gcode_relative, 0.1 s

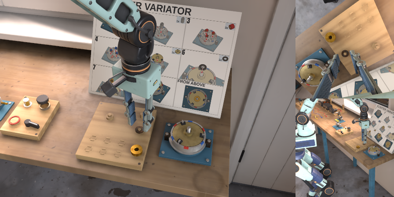R 493 -87 830, 0 -1 -100, -6 100 -1, 34. Camera 86 -389 1415, 59 40 -71, 55 -84 -1

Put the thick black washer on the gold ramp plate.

G91 G1 X0.1 Y0.0 Z-5.8
